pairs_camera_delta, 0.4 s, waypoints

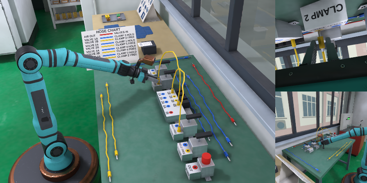R 119 -76 1766, 93 30 23, -3 -56 83, 22. Base. Camera 1001, -7 -83 -55

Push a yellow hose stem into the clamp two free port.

position x=+0 y=+2 z=+1 rotation rx=+0.0 ry=-0.1 rz=+0.0 grip=-22 | base forward=+0 left=+0 turn_left=+0.0
